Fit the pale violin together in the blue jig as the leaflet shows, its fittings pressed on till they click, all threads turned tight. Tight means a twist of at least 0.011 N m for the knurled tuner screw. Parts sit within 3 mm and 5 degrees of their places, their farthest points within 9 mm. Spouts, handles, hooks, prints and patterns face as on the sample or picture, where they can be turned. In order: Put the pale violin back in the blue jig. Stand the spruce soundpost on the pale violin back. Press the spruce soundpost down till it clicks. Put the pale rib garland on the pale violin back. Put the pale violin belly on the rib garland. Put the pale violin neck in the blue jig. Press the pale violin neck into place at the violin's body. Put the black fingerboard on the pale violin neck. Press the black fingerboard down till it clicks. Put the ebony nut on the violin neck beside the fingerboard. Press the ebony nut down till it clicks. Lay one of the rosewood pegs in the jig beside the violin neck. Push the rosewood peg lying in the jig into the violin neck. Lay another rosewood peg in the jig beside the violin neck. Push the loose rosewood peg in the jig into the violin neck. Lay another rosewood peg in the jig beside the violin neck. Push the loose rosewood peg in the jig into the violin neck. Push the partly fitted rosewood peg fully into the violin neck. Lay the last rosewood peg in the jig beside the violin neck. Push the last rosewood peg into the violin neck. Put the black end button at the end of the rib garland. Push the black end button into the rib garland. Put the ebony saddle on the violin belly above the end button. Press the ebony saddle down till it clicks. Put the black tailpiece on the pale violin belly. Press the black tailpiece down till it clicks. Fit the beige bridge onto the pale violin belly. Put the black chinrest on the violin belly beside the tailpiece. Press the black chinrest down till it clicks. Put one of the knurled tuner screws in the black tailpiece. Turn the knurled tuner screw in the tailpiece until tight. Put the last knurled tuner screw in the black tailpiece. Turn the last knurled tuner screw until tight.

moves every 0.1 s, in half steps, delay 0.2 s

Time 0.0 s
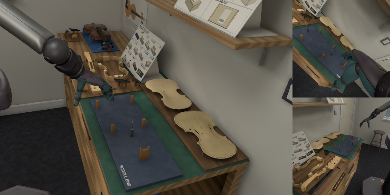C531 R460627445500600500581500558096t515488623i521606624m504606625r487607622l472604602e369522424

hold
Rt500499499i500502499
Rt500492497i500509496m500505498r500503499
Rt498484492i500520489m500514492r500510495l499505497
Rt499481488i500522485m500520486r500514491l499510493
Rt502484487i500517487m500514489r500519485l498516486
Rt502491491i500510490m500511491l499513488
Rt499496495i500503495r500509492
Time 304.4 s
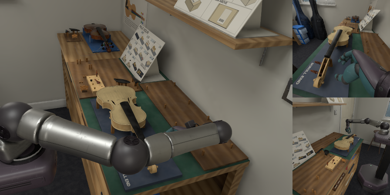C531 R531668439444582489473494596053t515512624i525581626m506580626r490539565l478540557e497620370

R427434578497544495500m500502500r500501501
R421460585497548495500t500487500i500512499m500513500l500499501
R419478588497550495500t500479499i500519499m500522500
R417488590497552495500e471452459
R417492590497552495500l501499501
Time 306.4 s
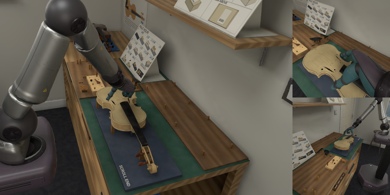C531 R478653503473590533579501562096t515488623i524606624m507606625r490540566l479539560e450542411

hold
R496496502
hold
hold
hold
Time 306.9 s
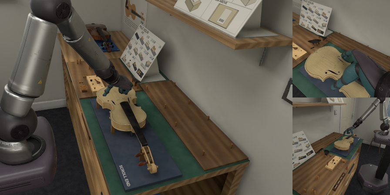C531 R476652506475591534582500557096t515488623i524606624m507606625r490540566l479539560e442541417

hold
hold
hold
R499498494
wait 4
Ri499500500
Ri497500500m499488501
Ri494500500m498457488
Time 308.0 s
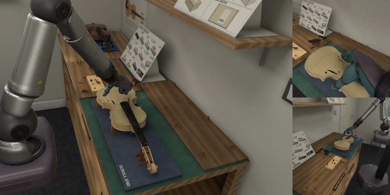C531 R476652505475591534582501557096t515488623i524606624m507606625r490540566l479539560e442540416

Ri493500500m499442464
Rm501458455
Ri497499500m501482467
hold
Rm500499493
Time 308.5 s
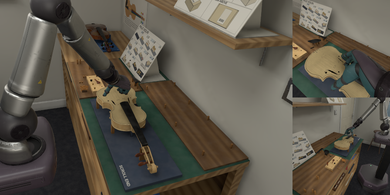C531 R476652505475591534582501557071t515488623i516605624m506545581r490540566l479539560e442541416

hold
B500502500
B500508500
B500518500
B500529500
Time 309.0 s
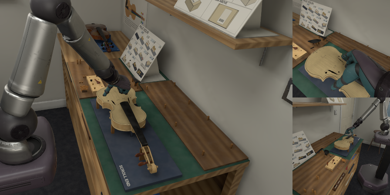C531 R475652506475591534582500557071t515488623i515604624m506544575r490540566l479539560e441541418

B500538500
B499545501
B499552501
B499558500
B500562500
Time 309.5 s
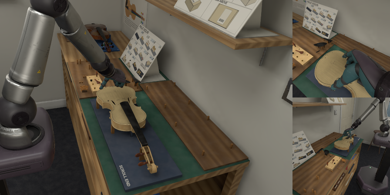C531 R467652526475591534582500558071t515488623i515604624m506544575r490540566l479539560e433540437

B500565500
B500566501
B499566501
B499564500
B499562500
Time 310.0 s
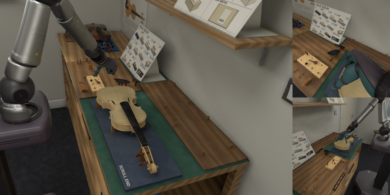C531 R453652559475591534582501558071t515488623i515604624m506544575r490540566l479539560e419541470

B500557500
B500551501
B500544500
B499536500
R500498497501500498500 B499527500
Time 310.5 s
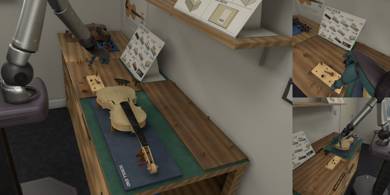C531 R441652587475591534582501558071t515488623i515604624m506544575r490540566l479539560e407540498

B500518500
B500508500
hold
hold
hold
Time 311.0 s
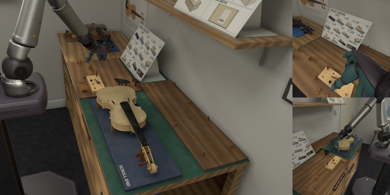C531 R438652595476591534582500558071t515488623i515604624m506544575r490540566l479539560e404540506

hold
hold
hold
hold
R498508499t500509501i500491501
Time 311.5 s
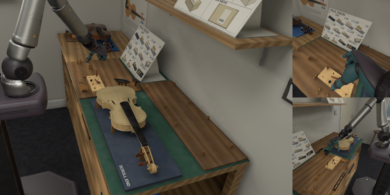C531 R438652595476591534582500558071t515488623i515604624m506544575r490540566l479539560e403540506

R498516499t500511501i500488501
R498526499t500513500i500489500
R498530496t500510496i500494498
R498534496t500511490i500492488
R497534497t501512483i501489482
R497534497t501510486i501490485
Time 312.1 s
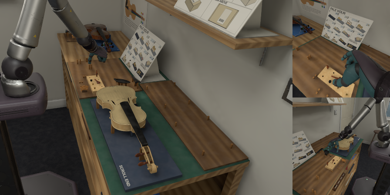C531 R437656595476591534582500558046t515505622i515589625m506544575r490540566l479539560e405542510

R497534497t501512492i501491493
R497534497t501510498i501490499
R500536497t501511500i501489500
R498534499i501495500
R498534499t500502500i500499500
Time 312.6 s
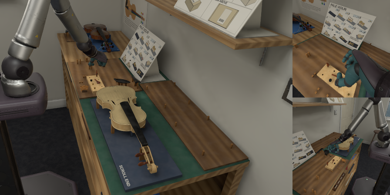C531 R437664595476591534582500558018t517523607i517570608m506544575r490540566l479539560e407545516

R497534497t500496499i501496499m500500499r500500499l500500499
R497534497t500498500i500497500m501500500r500499500
R497536497t500502500r500500501
R498534499t500504500r500500501
R498534499t500503498i501496498m500500499r500501499
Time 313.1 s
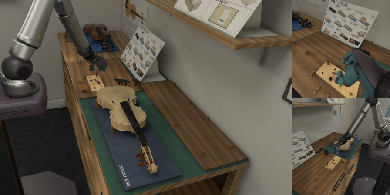C531 R437671595476591534582500558013t517526607i518564608m506543574r490540566l479539559e409548522

R498534499t500502500i500500499m499500500r500500499
R498534499i500501500l500500501
R497534497
R497534497
R497534497
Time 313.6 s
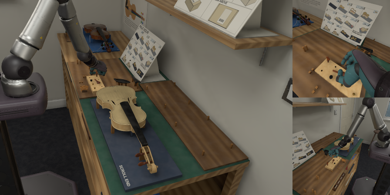C531 R437678595476591534582500558008t517530607i518564607m506543574r490540566l479539560e412553527

R498532499
R498530499
hold
hold
R500502497
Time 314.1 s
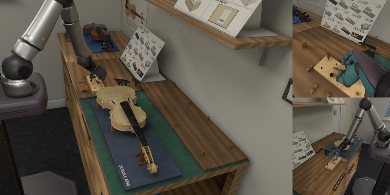C531 R436685595476591534582500558008t517530607i518564608m506543574r490540566l478539560e414557532

hold
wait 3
R498502499
R498508499
R498512499
R497514497
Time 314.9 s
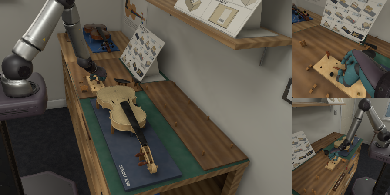C531 R436686595476591534582500558008t517530607i518564608m506543574r490540566l478539560e414558533

R497516497
R497516497500502500500
R498514499
R498514499e499512514
Re498508512
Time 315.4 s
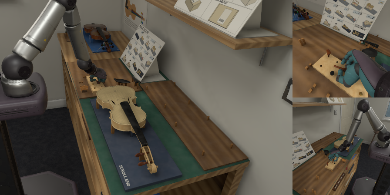C531 R436689596476591534582500557008t517530607i518564608m506543574r490540566l478539560e415560535

hold
hold
hold
hold
Rt500505499i500495500
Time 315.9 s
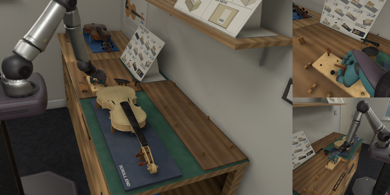C531 R436691596476591535582500557008t517530607i518564608m506543574r490540566l478539560e415561536

hold
Rt500504500i500495500
Ri501495500
Ri501495500
Rt500501500i501495500
Rt500502500i500495500
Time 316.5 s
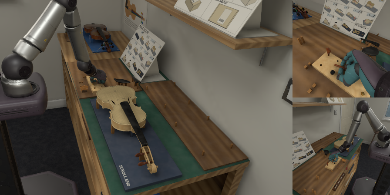C531 R436691596476591535582500557000t517535607i519557608m506543574r490540566l478539560e415561536

Rt500503500i500495500
Rt500500499i500499499l500500499
Rt501502498i501497497m500500497r500501498l501500498
Rr500500497l501500497
Rt500504498i500496498m500500497r500500497
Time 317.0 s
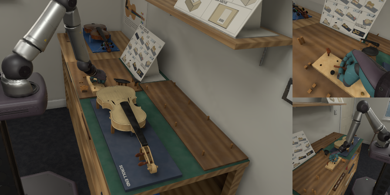C531 R436691596476591535582500557000t518536606i519553608m506543573r490540565l479539559e415561536

Rt500503499i500497499m500500497r500500497l501500497
Rt500502499m500500497
Rr500501498l500501498
hold
hold
R500492497
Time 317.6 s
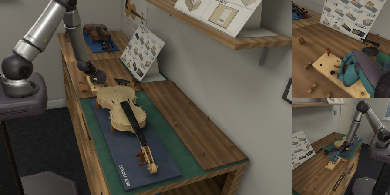C531 R436691596476591535582500557000t518536606i519553608m506543568r490541560l479540555e415561536

R500486497
R500480497
R500478497
R500478497
R498478499
hold
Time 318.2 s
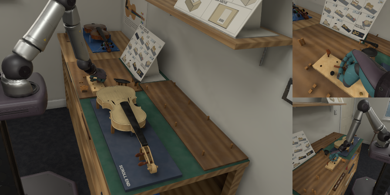C531 R436688596476591535582500557000t518536606i519553608m506543568r490541560l479540554e414559534

hold
hold
hold
hold
R503486493499500502500
R506472487499498502500
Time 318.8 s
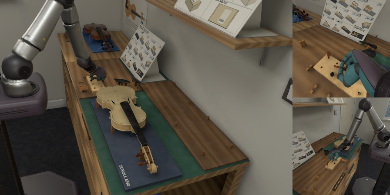C531 R436686596476591535582500557000t518536606i519553608m506543568r490541560l479540554e413558533

R512446476496496502500
R515426468493494502500
R523406459489492504500
R526400454486492504500
R531406448485490503500
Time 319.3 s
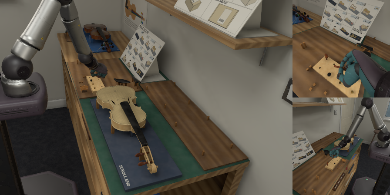C531 R438676592474591531581503559000t518536606i519553608m506543568r490541560l479540554e413550521

R535416444485490503500
R540426435482488503500t500503499
R550436419478484505500t500504499m500501499e546508357
R556450404474480507500i501497498m500501498r500501499l500501499e544518369
R561466395471478510500t500504498i501496498r500501498e543526386
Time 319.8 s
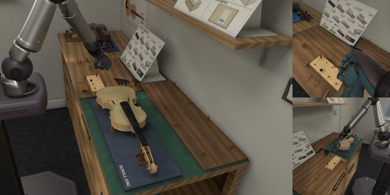C531 R445660580469594517576513564000t518536606i519553608m506544568r490541560l479540554e420546493

R563480389468478511500m500500498l500501498e540530406
R565490388468478511500r499501498
R566494386467478509500
R566498386467478509500i500497498
R566498386467478509500
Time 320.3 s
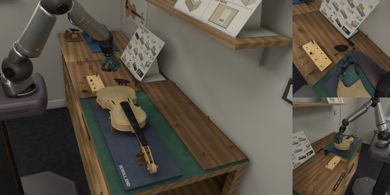C531 R458656557463593493565532570000t518536606i519553608m506544565r490543558l478541552e427551474

R566500386467478509500t499502499i500498499m500500501r500499501l500500501
R564500385467478509500t500503499i501497499e528528479
R563500386466476511500t500502499r500499502l501499501
R564500385466478511500m500500502l501499501
R566500386467478509500
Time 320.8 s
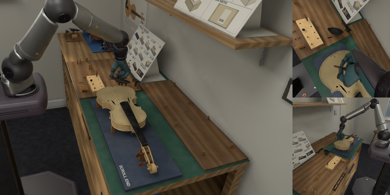C531 R471655534460585466551551569000t517536606i519553608m506544566r490541559l478541553e432556469

R563500386467478509500r500500501l500500501
R563500386467476509500t500503499i500497498e530528498
R563502386467476509500e531532499
R563502386465478508500r500500499e532532502
R563502386465478508500m500500499l501500499e532532505
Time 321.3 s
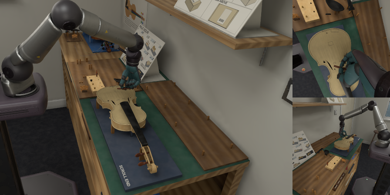C531 R484655510462572442537569562000t517536607i519553608m506544568r490541560l478540555e437561468

R563500386465478508500t501504498e531532507
R563502386467476509500i501496497m500500498r500501499e531534507
R562502385467476509500r500501498l500501499e531536507
R562502385467476509500m500500498e529536508
R562502385465478508500e529538508
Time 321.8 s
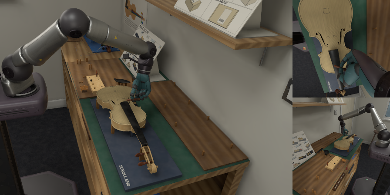C531 R498655487468554422523584549000t517536607i519553608m506544566r490542559l479541553e443567469

R562502385465478508500e531538507
R562502385465478508500e529540505
R560504387467476509500e529542505
R560508387467478509500e529546503
R557516391470478509500e530550501
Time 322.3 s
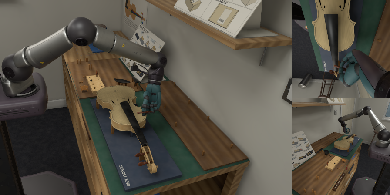C531 R511655463478533408511594531000t517536607i519553608m506544565r490542558l478541553e449575469

R551534402474482507500e530556498
R542552419478484505500
R532566438
R522576456492492501500
R514580470
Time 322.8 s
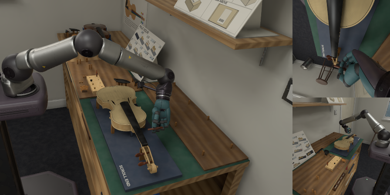C531 R521661445488516402504599516000t517536607i519553608m506544565r490542558l478541553e453583469

R510576478t500503498i500497498
R507564485t500503499i500498499m500500502r500500501
R503546490r500500502l501499501
R499526494500500500500m500500502
Rm500500502l500499501
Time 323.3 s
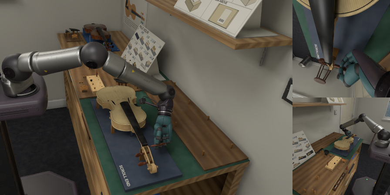C531 R524676439490514401503599513000t517536607i519553608m506544566r490542559l478541553e458596469

hold
hold
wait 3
R494498501499496502500
R492498501497492503500
R490498500497490503500
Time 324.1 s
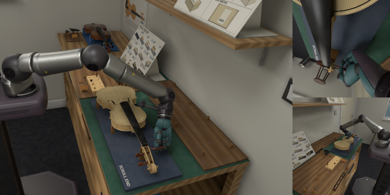C531 R524678439490514401503599513000t517536607i519553608m506544568r490542560l478540554e458597469

R490498500497490503500
R490500500497492503500e498496493
hold
hold
hold
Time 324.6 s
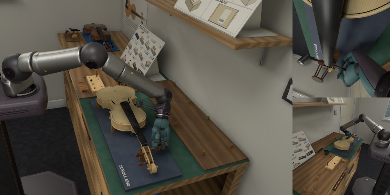C531 R523678439496512401499599512000t517536607i519553608m506544568r490542560l478540554e458595469

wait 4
R496498499
R494498498
R493498497
R493498497
hold
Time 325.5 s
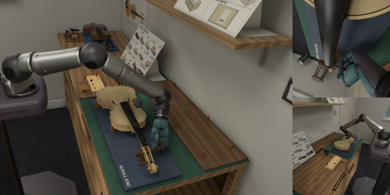C531 R522678439496512401499599512000t517536607i519553608m506544568r490542560l478540554e457594468

R494498498
R496498499
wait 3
R496498499
hold
R494498498
R491498498
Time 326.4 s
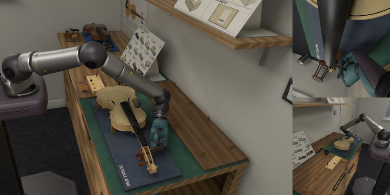C531 R521678438496512401499599512000t517536607i519553608m506544568r490542560l478540554e457594468

hold
hold
R496498499
Ri501496498
Rt501502499i500497498r500499501
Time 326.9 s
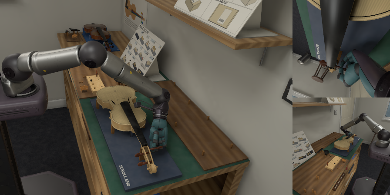C531 R521678438496512401499599512000t517536607i519553609m506544568r490542560l478540554e457593468

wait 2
Rt500501499i500498499
Rt499500500i500500501r500501499
Rt500498500i500502500
Rt500495500i499505500
Ri499506499r500500501
